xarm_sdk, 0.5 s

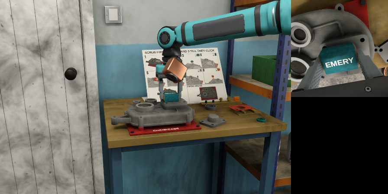R 698 178 111, 0 1 -100, -42 -91 -1, 63. Camera -39 819 360, 79 -56 -25, -58 -81 -2
arm.set_servo_cartesian([698.3, 177.7, 111.2, -179.6, -0.1, -24.9])
arm.set_gripper_position(485)

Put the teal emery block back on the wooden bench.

arm.set_servo_cartesian([687.6, 176.7, 107.2, -179.7, 0.1, -24.9])
arm.set_gripper_position(412)
